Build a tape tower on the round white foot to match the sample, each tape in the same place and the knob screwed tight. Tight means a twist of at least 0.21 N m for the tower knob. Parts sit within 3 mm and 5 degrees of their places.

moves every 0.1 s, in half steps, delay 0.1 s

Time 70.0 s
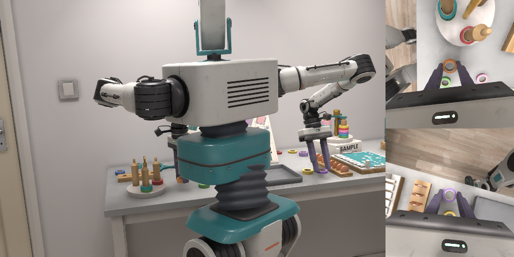C511 R624617615511594468405500468045e643516577 L485616605500600501448500585043e430523559

R403468504498504501500 L492408497498462501500
R397474502498506501500 L487408498500462500500
R394478501 L485410497500462500500e490444481
R394478501500504500500e486522568 L479412495498462501500e490442476
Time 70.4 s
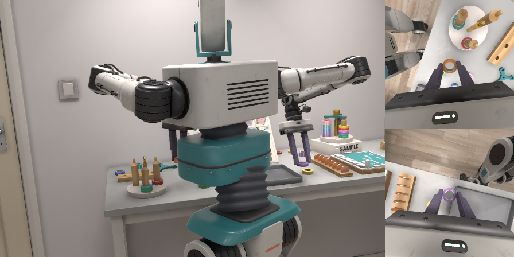C511 R600609616510594467404501472045e642519589 L482593604500600501424499565043e427509554

R395480503501506502500e477526576 L474414493498462501500
R397482502499506503500e469522582 L464416492500462500500
R395482499498504501500e459520589 L457418491499464498500
R394484497500504500500 L449426489499464498500
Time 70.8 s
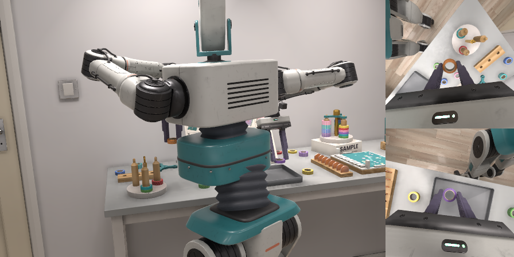C511 R580605616509594467403501475045e637523602 L477576603500600501410499543043e425500549

R395484499501506502500 L440434484498462501500
R394484497499506503500 L432442482498462501500
R393484495 L426452480498462501500
R393484495501504502500 L421460478500462500500
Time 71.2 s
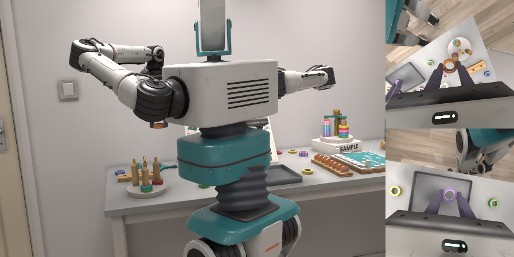C511 R554601615508594467402501478045e620527627 L462559599500600500401500512043e417492536

R394484492501506502500 L417466476500464500500
R397482489499506503500 L415472472498464501500
R397482489 L414480473498462501500
R396484487500504500500e398498547 L414488473499462503500
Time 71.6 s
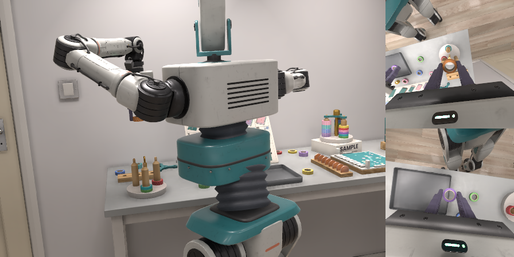C511 R531597613506594466402500482045e599529641 L444552594501600500401501483043e410491524

R397484484500506500500e395494537 L412496474501462502500
R398484482501506502500e397492527 L412504474500462500500
R396484478 L413514476500464500500
R398482477501504502500 L416526479498464501500
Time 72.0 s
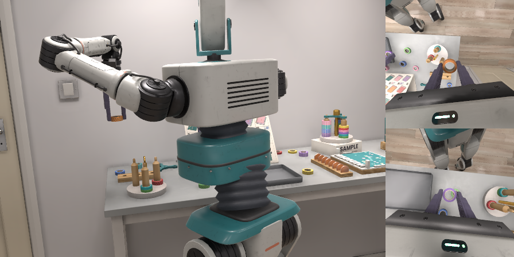C511 R508594609506594466401501485045e575527648 L424552588501600500410501455043e405494514

R398482474499506503500 L419538479498462501500
R399482472499506503500 L426550485501462502500e486518473
R401482471 L433560488501464502500
R402482468501504502500 L448568491501468502500
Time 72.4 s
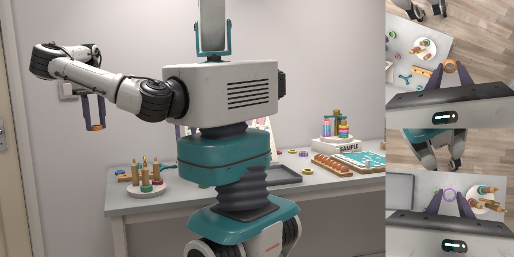C511 R486590603504594466401501488045e552526647 L407561584500600500427500432043e402499508

R401484466501506502500 L466572495500474500500
R402486464501506502500 L483552498
R403488463 L496524500501496502500
R416494465501504502500 L500508500
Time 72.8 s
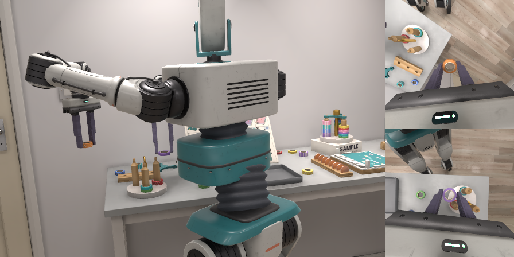C511 R464586595504594466400501492045e531525640 L401574583500600500438500422043e400504507

R430502471
R457510482
R480512492
R495510498
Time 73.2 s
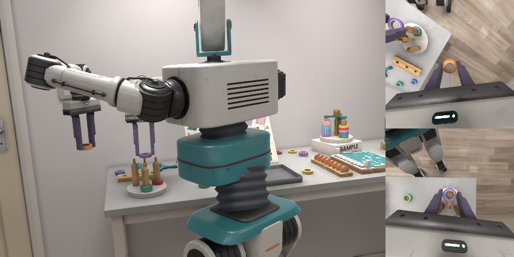C511 R452587589503594466400501493045e522525634 L400575583500600500438500421043e400504507

hold
hold
hold
R498522501
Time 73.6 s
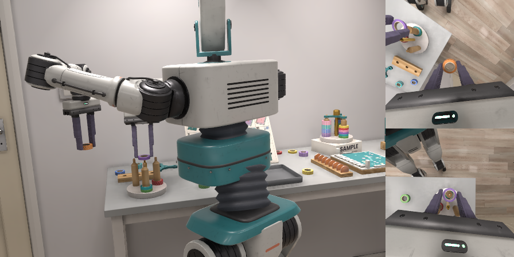C511 R451588589502594466400500493045e521525634 L401575583500600500438500421043e400504507

R498544501
R500556500
R500562500
R500572500
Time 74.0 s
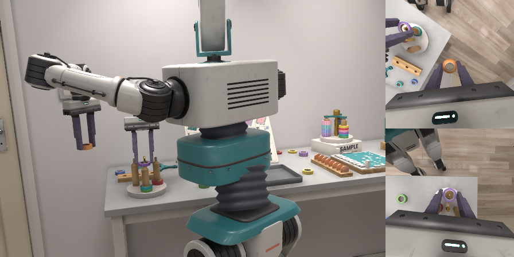C511 R451597589503594466400500493045e521531633 L401575583500600500438500421043e400504507

R500578500
R500564500
R500544500
R500522500
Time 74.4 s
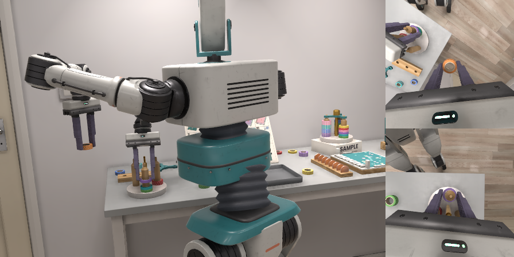C511 R451612589503594466400500493045e521538632 L401575583500600500438500421043e400504507

R500508500500500500514
R501502502500500500511
hold
hold
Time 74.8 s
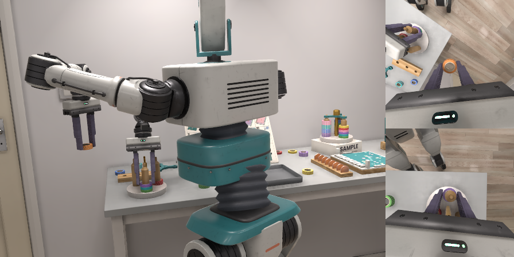C511 R451614589502594466400500493046e521539632 L401575583500600500438500421043e400504507

R500496500
R500474500
R498446501
R500418500
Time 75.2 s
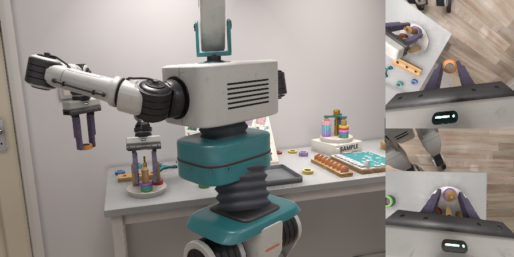C511 R451610589502594466400500493056e521536633 L401575583500600500438500421043e400504507

R503402501500498500500
R517400507500486500500
R535410515499472498500 L503498501
R562432531499466498500 L517484507500498500500
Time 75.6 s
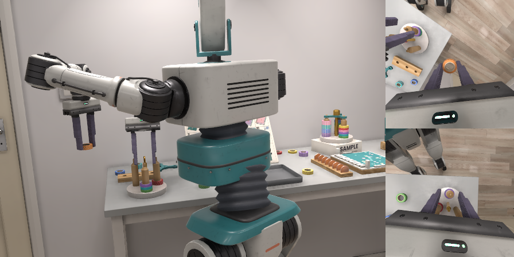C511 R453590591504594467401500486056e523525635 L401575583500600500438500421043e400504507

R583456542500464500500 L535472515500494500500
R597476551500464500500 L561472529500482500500
R600490553499462498504 L583482538499472498500
R600500553498462496500 L595492543499468498500e526472554
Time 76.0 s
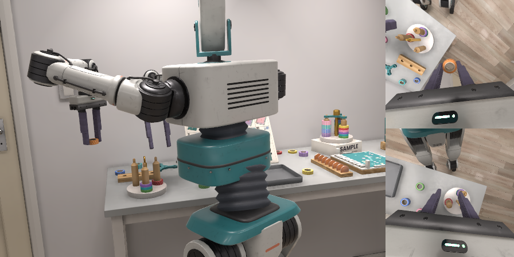C511 R469581599512594469407499463056e533522641 L408570586500600500444500417043e402501511

R600506553499464498500 L595500543500466500500e528478558
R600510553499464498500 L595506543500464500500e531484558
R599512554499462498500 L597514542502464499500
R597514555501462497500 L592520542502466499500
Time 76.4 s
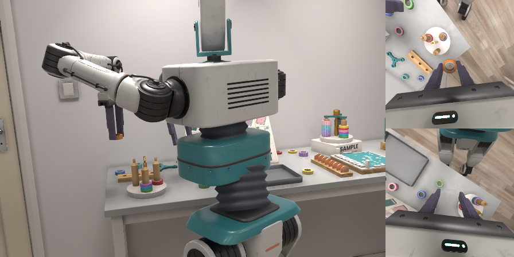C511 R493582612521594474423499436060e554524647 L432570597500600500470500405043e410495527

R597514555501464497500e581492507 L591528540499466498500
R599514554499464498500e582486502 L588538537499466498500
R598512557500462500500e580488496 L579550535502466499500
R596512558502462499504e579496492 L562556528502474499500
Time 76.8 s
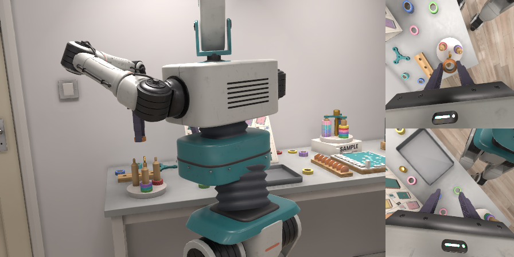C511 R515585624528594480444499417060e573522648 L451578605500600499496499400043e419497541

R593510557502464499500e579502488 L542554519502484499500
R595512556499464498500e581506482 L521540509
R596510558499464498500e584502476 L507522505
R594508559502464499500 L501510502500500500500
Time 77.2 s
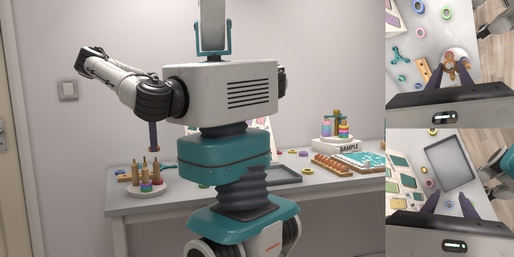C511 R536588637532594489469499405064e592523644 L459588609500600500506500400043e422500547

R593508560502462499500 L500506500
R593508560501462497500
R593506560499464498500
R593504560500464500505
